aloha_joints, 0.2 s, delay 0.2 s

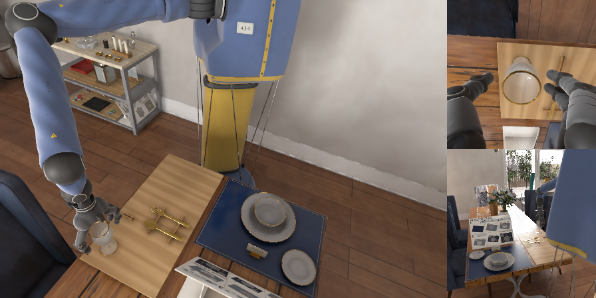R joints 88 66 -117 87 -61 1 -35, 694 -639 893, -1 1 -100, -83 56 1, 103, tips 0 -67 177, 15 59 178, -15 59 178. Torso joints 888. Camera 1159 -369 1758, -68 20 -70, 18 98 10
[1.530, 1.144, -2.044, 1.512, -1.061, 0.011, -0.605, 0.68, 0.000, -0.067, 0.177, 0.015, 0.059, 0.178, -0.015, 0.059, 0.178, 0.888]

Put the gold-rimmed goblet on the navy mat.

[1.508, 1.137, -2.049, 1.500, -1.031, 0.007, -0.607, 0.61, 0.000, -0.063, 0.177, 0.015, 0.054, 0.178, -0.015, 0.054, 0.178, 0.890]
